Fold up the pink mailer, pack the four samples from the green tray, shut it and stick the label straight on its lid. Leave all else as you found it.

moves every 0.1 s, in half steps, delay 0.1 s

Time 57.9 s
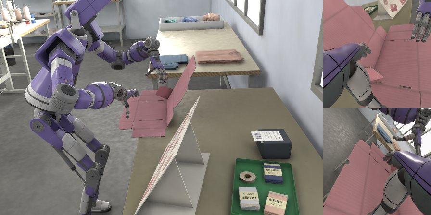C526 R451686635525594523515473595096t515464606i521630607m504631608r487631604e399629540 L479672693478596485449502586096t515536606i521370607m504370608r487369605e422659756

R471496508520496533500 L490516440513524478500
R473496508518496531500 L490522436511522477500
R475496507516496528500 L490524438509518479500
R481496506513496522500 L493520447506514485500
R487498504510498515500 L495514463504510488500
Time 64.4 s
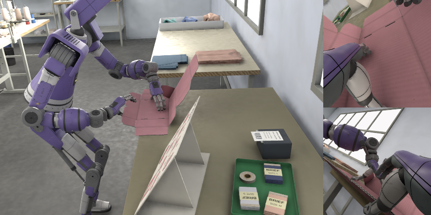C526 R447688645556558559540419542071t515502624i521588625m504587625r488589622e342670591 L481702670501600499471502596096t515537605i520370608m504367607r487369605e422669741

R554450505488500511500 Lm498510506
R562462504488500511500t499508501 Lm498511506
R566480501488502513500t499510500
R566494501488502513500t498513500 Lt499498503i501500500m501511506
R563504500490500511500t497514500 Lm502512506
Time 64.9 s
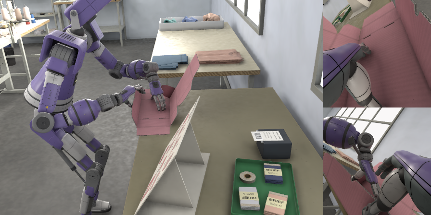C526 R460678646550569552548428550075t517498624i521588625m504588625r488589622e360673578 L481702670502600499470502595096t514537605i521371607m500368607r487369605e422669741

R554512501491500507500t496515500
R542516502493500505500t495514500 Lt500497503i501500500m503512506
R528518502496500503500e526510516 Lm504512506
R520516501t494509500
R512512500498500502500t495505500 Lm505511506
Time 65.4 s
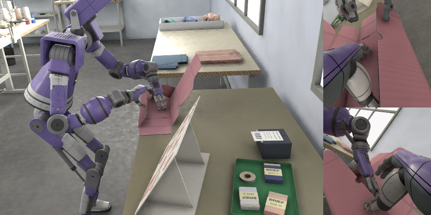C526 R472680646545576547552435555063t517510624i521588625m504588625r488589622e373678582 L482701670502600499470502595096t514537606i521371607m500369607r487369605e422669741

Rt495503500 Lt501497502i500500499
R504508501t495500500 Li499500500m506512507
Rt495498500 Lm506512507
Rt495497500 Lm507512507
Rt495496500 Lt501497503
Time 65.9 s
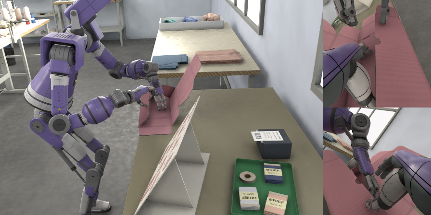C526 R473681646545576546553436555060t515512625i521588625m504588625r488589622e374678582 L482702670502600498469502595096t515537605i521371607m501369608r487369605e422669741

Rt495495500 Lm508512507
Rt496494499
Rt496493499 Lt501497504
R502508498t496491499i500502500m500502500r500501500 Lm505511506
R504508499500498502500t497487499i500505500m500506500r500505500 Lt501496504
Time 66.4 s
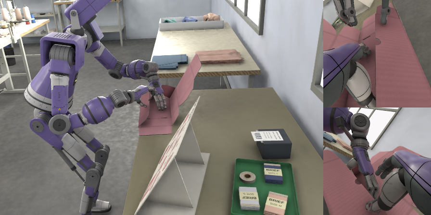C526 R473680646545576546553435555064t514509624i521588625m504588625r488589622e374678583 L482701670502600498469503595096t515537606i521371607m506371609r487369605e422669741

R506508497t497487499i500505500
R511510495500496502500t498488499 Lm502510505
R513510496500494500500t498491499 Lm501509505
R513510496500494500500 Lt502496503
R511512495500494500500
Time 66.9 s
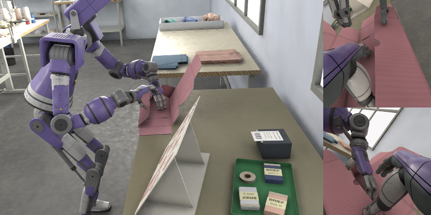C526 R475680646544576547551435557080t517498624i521593626m504593625r488594622e377678581 L481701670502600498470502595096t514537606i521371607m508371609r487369605e422669741

R509514495 Lm500508505
Rt492497499 Lm499508505
R506512499500498500500t490497499 Lm499507505
R504512499t489497498 Lm498507504
R498510498t488498498
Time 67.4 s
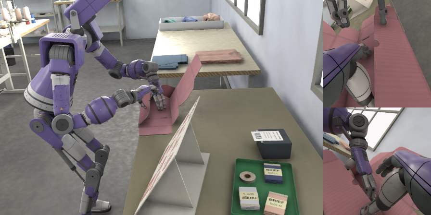C526 R475680645543576548550436558081t519497624i521593626m504593625r488594622e379677579 L481701670502600498471503596096t514537606i521371607m507371609r487369605e422669741

R490508499502500498500t488499498 Lt503496503m498506504
R476500499504504497500t489499499 Lm498506505
R460496501505506495500
R440494498507506493500t496500500 L493524505503502504500m497506505
R426498494511504493500t499500500e407474489 L493524505505504505500t502497503m497505504
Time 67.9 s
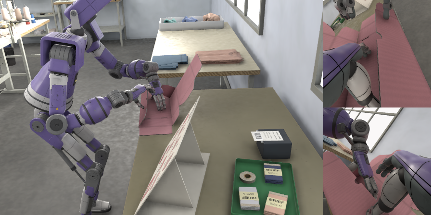C526 R469678645547574549550432554081t508498623i521593626m504593625r488594622e372677580 L481701670502600498471503596096t515536606i521371607m505371609r487369605e422669742

R426504482512504500500t502501501 L491524505505506505500
R436506467509502507500t505502501 L491524505503506504500
R450504449506502517500t507502501 L492524503503506504500
R464504435503502525500 L492524503t502498502m502505504
R472502424500504532500t503501500 Lt501498502
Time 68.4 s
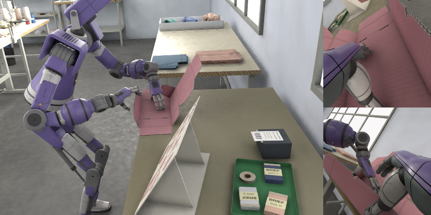C526 R452678636544572553556432547079t513499624i521593626m504593625r488594622e352666572 L481701670502600498475502597096t516536606i521371607m500371608r487369605e422669742

R478500422499504536500
R478498426501504536500 Lm504504504
R474500436503502535500
R467500443505502535500 Lm505504504
R466502451507504535500 Lt500498502m506504503
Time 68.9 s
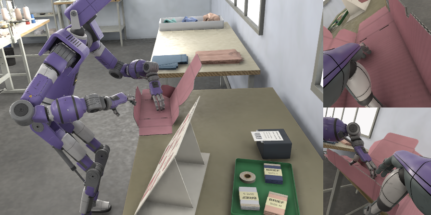C526 R444678618521582553576452544078t515500624i521593626m504593625r488594622e347651559 L481701670502600498475502597096t516536606i521371607m500370609r487369605e422669742

R465510457510504534500 Lm506504503
R469518463510504530500 Lt500499502m506504503
R475528472509504523500 Lm506504503
R483534479508504517500
R492534487505504511500 L492524503503504504500m506504504
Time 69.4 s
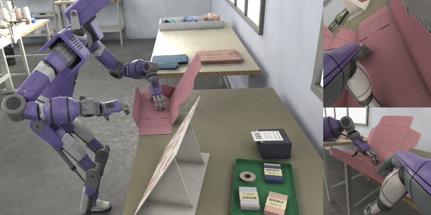C526 R435682608502580560587470538078t515500624i521593626m504593625r488594622e342643557 L481701670501600498475502597096t515537606i521371607m504370608r487369605e422669742

R497528494503502506500 Lm504504504
R500516498
Lm504505504
hold
Lt500498501
hold
Lm503505504
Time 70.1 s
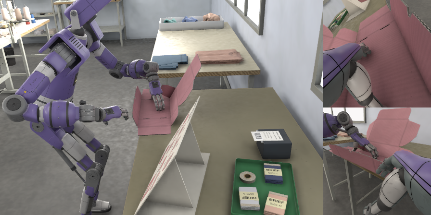C526 R433687607500579562589472536078t515500624i521593626m504593625r488594622e342645558 L480701670501600498475502597096t515537606i521371607m505369608r487369605e423669742

hold
R504500501
hold
hold
hold
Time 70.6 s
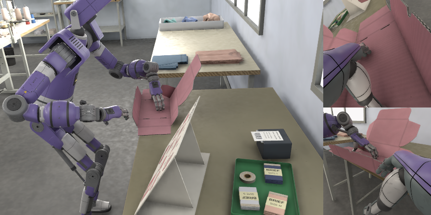C526 R434687607500579562589472536078t515500624i521593626m504593625r488594622e342645558 L480701670501600498475502597096t515537605i521371607m505369608r487369605e422669742

R513506496t500505500i500496500m500495500r500495500
R525512493500498500500
R541518493502496502500i500496500 Lt501498502m503505504
R555522495503496504500t501508500i500497500
R565520497505498507500t500501500i500499500
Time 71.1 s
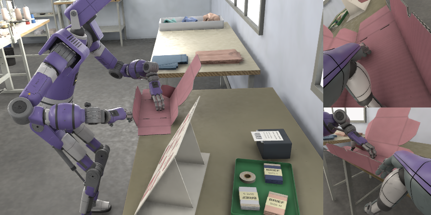C526 R440690606498578562589473538069t515505624i521589626m504589625r488589622e347647556 L480701670501600498475502597096t515537605i521371607m504369608r487369605e422669742

R571514499507502507500
R567506509507506509500
R560500520506510513500m499501500 Lm502505504
R550492531508512513500
R541486540510514513500
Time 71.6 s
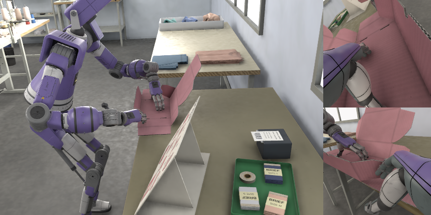C526 R457691609493573568592479532067t515506624i521588626m504588625r488589622e366653552 L480701670501600498475502597096t515537605i521371607m504369608r487369605e422669742

R528482548510514513500
R517482553512514514500
R506486557514516514500
R498490560514516516500i501502500
R491496555512514514500
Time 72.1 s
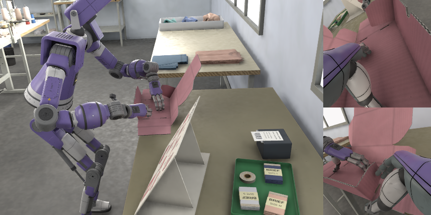C526 R461687623493564576598489518067t515506624i521587626m504588625r488589622e373655552 L480701670501600498476502597096t515537605i521371607m504369608r487369605e422669742

R490500547513512512500i501502500
R490504533509510507500
R493504521505506505500
R499502510
R501502504502502502500
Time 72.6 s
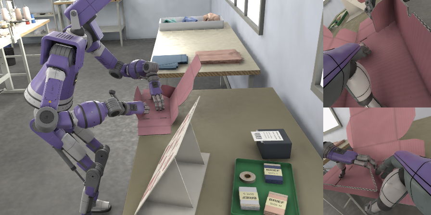C526 R459687632496558582600496509068t515506624i521589626m504588625r488589622e371659556 L480701670501600498476502597096t515537605i521371607m504369608r487369605e422669742

hold
R500500500500500500500i500500499
R502500500t500503500i500501500m500497500r500497500
R502502502t500509500m500492500r500492500 Lm503506504
R503504504t500513500m500488500r500488500
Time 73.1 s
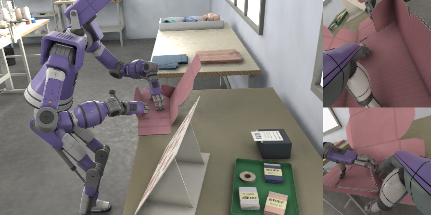C526 R459687632496557582600496508067t515507624i521590625m504587625r488587622e371659556 L480701670501600498476502597096t515537605i521371607m504369608r487369605e422669742

R503506508t500512500m500488500r500488500
R502506512t500510500m500499500r500488500
R504506513t500509500m500504500r500488500
R504506513t500509500r500488500
R503504508t500497500m501498500r500498501
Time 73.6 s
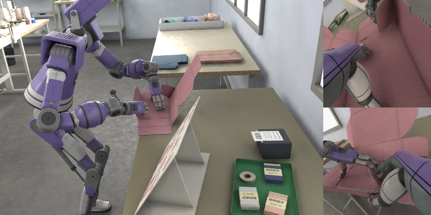C526 R460688635496557582600496508048t515523624i521590625m503581626r488568622e372661558 L480701670501600498476502597096t515537605i521371607m504370608r487369605e422669742

R501504506t501508498i499492500m501493499r500511500
Rt502520493i499485500m500489498
Rt502517496i499488500r500508499
Rt501514496i500491499m500491498r500497499
Rt500510498i500491499m500490499r500496499
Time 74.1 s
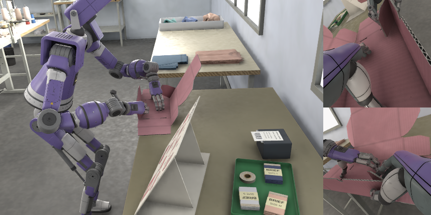C526 R460688636496557582600496508024t516536621i520578626m504572624r487577622e372662559 L480701670501600498476502597096t515537605i521371607m504370608r487369605e422669742

Rt500511497i500491498m501491499
Rt499503500i500498500m500495500r500499500
Rt500505499i500499500m500496500r500499500
Rt500508498i500498500m500496499r500498500 Lm504506504
Rt499502499i500501500m500498499r500499500
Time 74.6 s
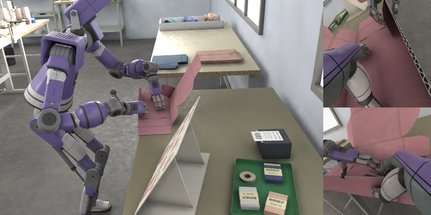C526 R460688636496557582600496508013t516540621i520571625m504565624r488573621e372662559 L480701670501600498476502597096t515537605i521371607m504370608r487369605e422669742

Rt499505499i500498500m500495499r500499500
Rt500507498i500497499m500494499r500498500
Rt500505499i500498499m500495499r500499500
Rt500506499i500498500m500496499r500499500
Rt500508498i500498500m501496499r500499500 Lt501497502m503506505
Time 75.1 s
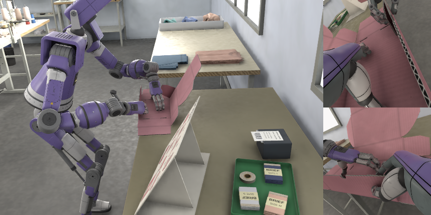C526 R460688636496557582600496508008t516542622i520567624m504561624r488571621e372662559 L480702670501600498475502597096t515537605i521371607m504369608r487369605e422669742

Rt499504499i500499501
Rt499505499i500498500m500495499
Rt499505498m500494498r500499500
Rt499506498i500498499m500494498 Lt501498502
Rt499507498m500493498
Ri500498500r500499500
Rt500510496i500497499m500493497
Rt500513494i500495499m501492496r500498500
Rt501515493i500494498m501491496 Lt501499502
Rm501490496r500498500
Rr500498500
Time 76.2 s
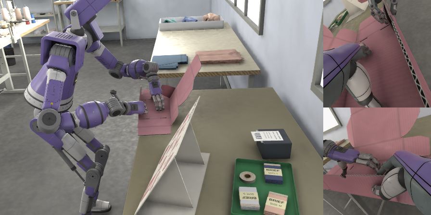C526 R460688636496557582600496508003t515544622i520564624m504560625r488567621e372662559 L480701670501600498475502597096t515537605i521371607m504369608r487369605e422669742

Rt500514494
Rr500498500
Lm503506504
Rt500507497i500497499m500495498
Rt500501500i500500501m500499500r500501500
Rt500499500i500501500m500501500r500502500
Rt500499500i500502500m500502500r500503500
Rt500498500i500503500m500503500r500504500
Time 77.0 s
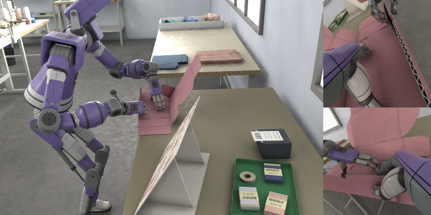C526 R460688636496557582600496508006t516541623i520565624m504561625r488566621e372662559 L480701670501600498476502597096t515537606i521371607m504370608r487369605e422669742

Rt500498500i500503500m500503500r500504500
Rt499485501i500510501m500510500r500509500
Rt499475500i500516501m500515499r500513501
Rt499467499i500521501m500519499r500517501
R502500500t500475500i500520501m500518500r500517501
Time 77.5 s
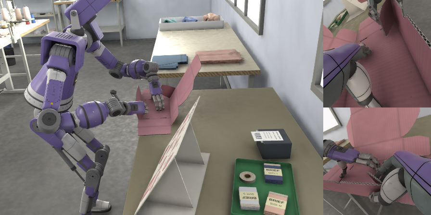C526 R460688636496557582600496508039t515523624i520578625m504574625r488578622e372662559 L480701670501600498476502597096t515537606i521371607m504369608r487369605e422669742

Rt500482500i500520500m500517500r500517500
Rt500486501i501518498m500516500r500517499
Ri501512497m500512500r500511499
Rt500494500
Ri500502500r500501500 Lt500498502
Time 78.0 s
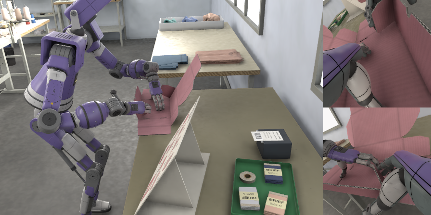C526 R460688636496557582600496508093t515495624i521606624m504599625r488602621e372662559 L480701670501600498476502597096t515537606i521371607m504369608r487369605e422669742

Ri500499501r500498500
R500500498i500497501
R501498494i500495502
R500498488
R501496480498498500500i499496501
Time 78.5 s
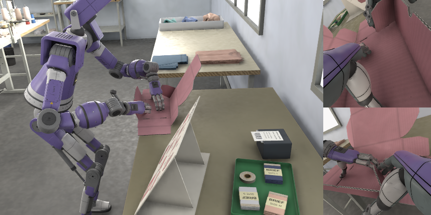C526 R460688635496557582600496508094t515494624i522605624m504600625r488601621e372662559 L480701670501600498476502597096t515537606i521371607m504369608r487369605e422669742

R504494468496496497500i499496501
R510492455495492493500i500499500
R517494448495494493500
R526494441
R533496438504502503500i500499500
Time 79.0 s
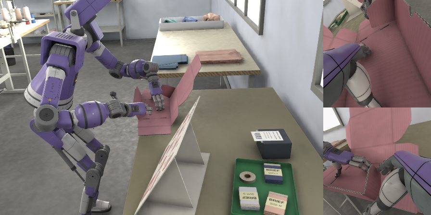C526 R462686624495561579599492512092t515494624i521602625m504600625r488601621e373655553 L480701670501600498475502597096t515537606i521371607m504370608r487369605e422669742

R539498439513510508500i500498500
R546502444517514510500
R557504449515514510500
R571506451513510508500
R583508453509506505500
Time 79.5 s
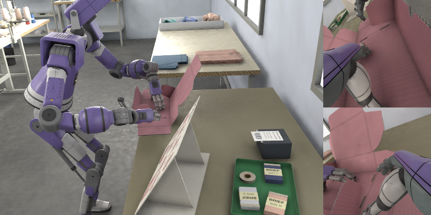C526 R474686609498551586600498503091t515494624i521600625m504600625r488601621e377656553 L480701670501600498475502597096t515537606i521371607m504369608r487369605e422669742

R592508460504504503500
R599508469502504500500
R600506479500506500500 Lm502506505
R605506488498506500500
R606504494496508499500
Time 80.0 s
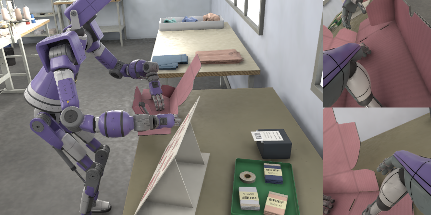C526 R499687601501547588600500499091t515494624i521600625m504600625r488601621e398662560 L480701670501600498476502597096t515537606i521371607m504369608r487369605e422669742

R607504496496508499500
R594506503496508501500
R581506515496506501500 Lm503507504
R555506526496506499500 Lt501498502
R524504533500504498500
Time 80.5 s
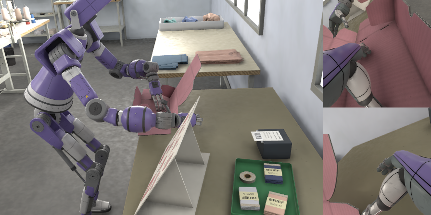C526 R524688603505549587600500495091t515494624i521600625m504600625r488601621e423658571 L480701670501600498476502597096t515537606i521371607m504370608r487369605e422669742

R490506531502502500500
R462506525506500501500
R447506519508498499500
R439504516510496499500e440520478
R441500518512496500500
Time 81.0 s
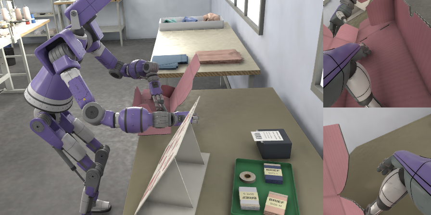C526 R517689610505545589600499494090t515495624i521600625m504600625r488601621e418662572 L480701670501600498476502597096t515537606i521371607m504370608r487369605e422669742

R446496527514494500500t501498500
R458492539516494500500
R469488548516494500500t501497500
R482488556516494500500t501497500
R494490560512494500500
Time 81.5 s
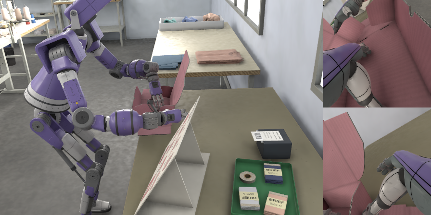C526 R505686619501534594600500499092t514493625i521600625m504600625r488601621e407667570 L480701670501600498476502597096t515537606i521371607m504370608r487369605e422668742

R502496559508496501500
R507500551506498501500
R509502542
R508504529t501500500
R506504517t501501500
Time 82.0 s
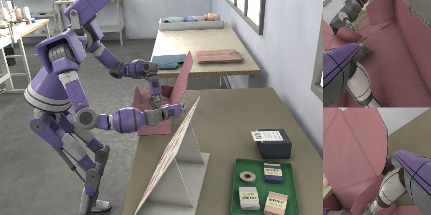C526 R505685632498528596600500502093t515492624i521600625m504600625r488601621e408670576 L480701670501600498476502597096t515537606i521371607m504370608r487369605e422668742

R505502507 Lt500497502
Rt501501500
Lm503506505
hold
hold
R498502502t500501500i500497500m500497500r500497500
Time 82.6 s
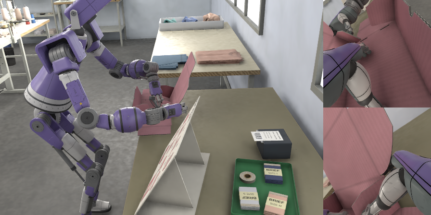C526 R506685634499528596600500502092t515493624i521600625m504600625r488601621e409671578 L480702670501600498476502597096t515537605i521371607m504369608r487369605e422669742

R496504503i500491500m500491500r500491500
R493506505i500488500m500488500r500487500
R493506509i500488500m500488500r500488500 Lt501498503
R488506511i500488500m500488500r500488500
R488508513i500501500m500488500r500488500
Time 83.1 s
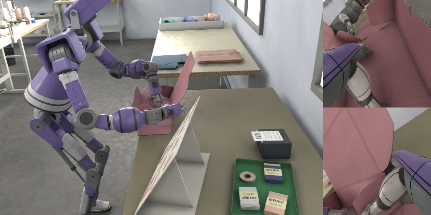C526 R505686635499528596600500501079t516494624i521588625m504589625r488588621e408671577 L480701670501600498476503597096t515537605i521371607m504369608r487369605e422669742

R491508509m500488500r500488500 Lt501498502
R495504507m500488500r500488500
R497502504m500488500r500488500 Lm502507505
Rm500488500r500488500
Rm500488500r500488500
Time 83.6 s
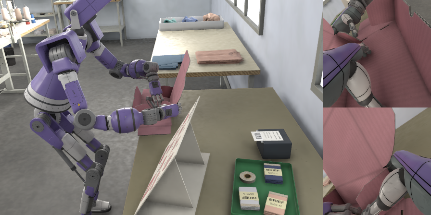C526 R502687637499528596600500501070t515494624i521588625m504570625r488570622e406672578 L480701670501600498476502597096t515537606i521371607m504369608r487369605e422668742

Rt500508501i500495500m500500499r500507500
Rt500512502i500494500
Rt501515501i500492500m500501498r500509500 Lm502507504
Rt500510501m500497499
R502502500t500506500i500495500m500494499r500499500
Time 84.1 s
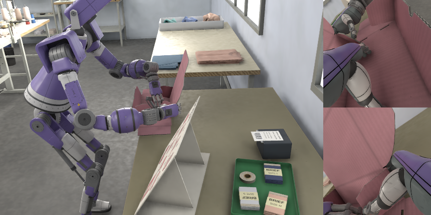C526 R502687637499528596600500501057t515503626i521583625m504567625r488572622e405672578 L480701670501600498476502597096t515537606i521371607m504369608r487369605e422668742

Rt500506499i500495499m500491498r500497500
Rt500507500i500495500
Rt500509499i500494499m500490497r500496500
Rt500511499i500491500m500488498r500493500
Rt500513498i500490499m500486498r500492500
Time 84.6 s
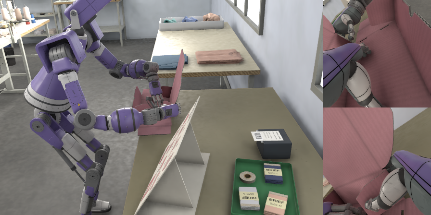C526 R502687637499528596600500501042t515512625i521575625m504562624r488568622e406672578 L480701670501600498476502597096t515537605i521371607m504370608r487369605e422668742

Rt500514498i500489499m501485497r500491500
Rt501514497i500489498m501485496r500491500 Lm503507505
Rt501514497i500490498m501485496r500491500
Rt501512497i499491498m501486496r500492500 Lt500497502
Rt501512497i499492498r500494500
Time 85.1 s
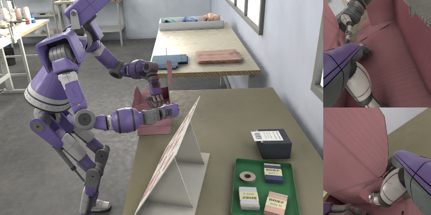C526 R502687637499528596600499501010t516528623i521558623m504548624r487555622e406672578 L480701670501600498476502597096t515537605i521371607m505369608r487369605e422668742

Rt501515496i500493498m502489494r500494500
Rt502517496i500494499m503489494 Lm502507505
Rt502519494i500494499m503488493
Rt502522493i500494499m503486492r501493497 Lm501507505
Rt502523492i500493498m502485491
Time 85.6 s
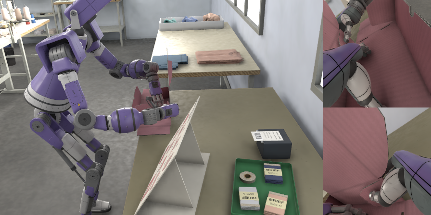C526 R503687637499528596600499501004t515529623i520549621m504548626r487549623e406672578 L480702670501600498476503597096t515537605i521371607m505370608r487369605e422669742

Rt502524492i499493497
Rt502526490i499491496 Lt501498503
Rt502528490
Rt502528489i500490495m502484490r502494496
Lm501506505
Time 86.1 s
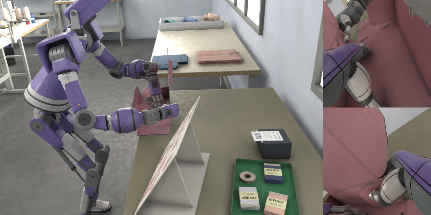C526 R503687637499528596600499501003t515530623i521548622m504548626r486548622e406672578 L480701670501600498476502597096t515537605i521371607m505370608r487369605e422669742

hold
hold
Lm500506505
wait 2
R502500500500500500500t502529489i496490495
hold
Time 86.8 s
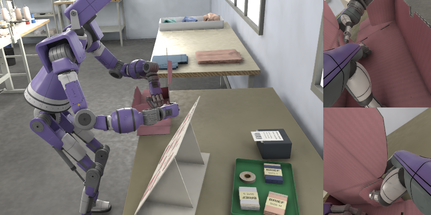C526 R502687637499528596600499501003t515529624i524547622m504547626r487547622e406672578 L480701670501600498476502597096t515537606i521371607m504370608r487369605e422668742

hold
Rt503529489i497489494r502494497 Lt501497502
R502500500500500500500
hold
Ri495489493 Lm500506504
